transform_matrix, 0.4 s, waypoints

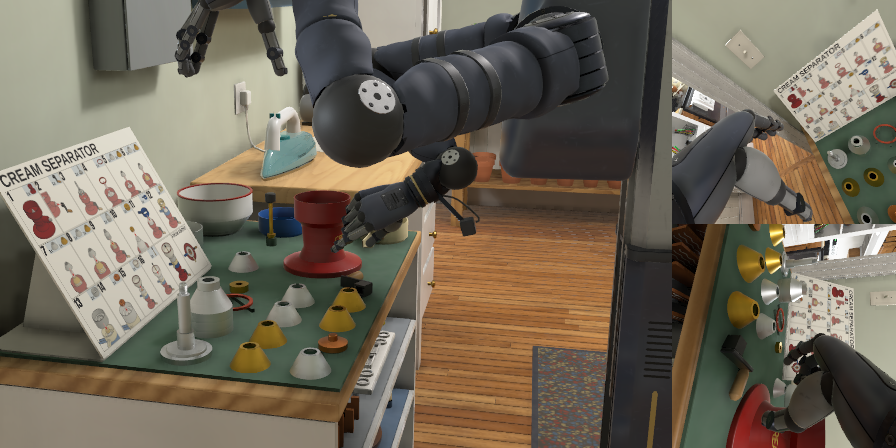R 386 -69 82, 60 -37 -71, 60 80 9, 46, tips 15 5 125, 15 89 126, 6 43 74, -10 40 66, -21 39 59. L 486 273 420, 0 0 -100, -100 0 0, 96, tips 15 12 123, 21 -106 124, 4 -106 125, -13 -107 122, -28 -104 102. Base. Camera 156 1319 517, 18 -95 -27, -98 -19 0
right matrix: -0.531 0.598 0.600 0.386 0.477 0.797 -0.372 -0.069 -0.700 0.089 -0.708 0.082; gripper: 0.046; thumb: 0.015 0.005 0.125; index: 0.015 0.089 0.126; middle: 0.006 0.043 0.074; ring: -0.010 0.040 0.066; little: -0.021 0.039 0.059
left matrix: 0.001 -1.000 -0.002 0.486 -1.000 -0.001 0.005 0.273 -0.005 0.002 -1.000 0.420; gripper: 0.096; thumb: 0.015 0.012 0.123; index: 0.021 -0.106 0.124; middle: 0.004 -0.106 0.125; ring: -0.013 -0.107 0.122; little: -0.028 -0.104 0.102
base: 0.000 0.000 0.000

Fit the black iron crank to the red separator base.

right matrix: -0.560 0.448 0.697 0.386 0.306 0.893 -0.329 -0.070 -0.770 0.029 -0.638 0.073; middle: 0.006 0.044 0.074
left matrix: 0.001 -1.000 -0.001 0.486 -1.000 -0.001 0.004 0.273 -0.004 0.001 -1.000 0.420
